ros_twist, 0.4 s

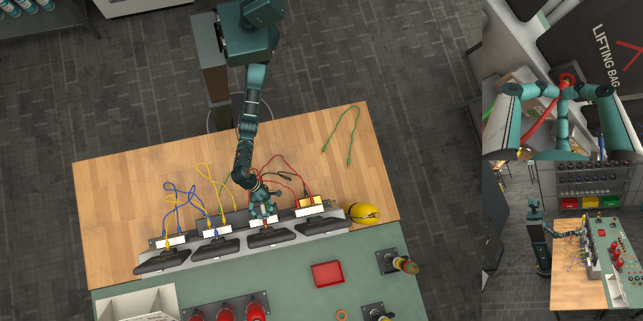R -38 -673 263, 0 -95 -32, -87 -16 47, 8, tips 0 -15 137, 7 4 137, -12 7 137. Base. Camera -122 -563 1482, 3 14 -99, 98 -22 0

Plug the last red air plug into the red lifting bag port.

twist: {linear: {x: 0.000, y: 0.000, z: 0.000}, angular: {x: 0.00, y: 0.00, z: 0.00}}
gripper: {position: 0.013}
thumb: {thumb_x: 0.000, thumb_y: 0.055, thumb_z: -0.046}
index: {index_x: -0.053, index_y: -0.028, index_z: -0.064}
middle: {middle_x: 0.065, middle_y: -0.037, middle_z: -0.068}
cmd_vel: {linear: {x: 0.000, y: 0.000}, angular: {z: 0.000}}
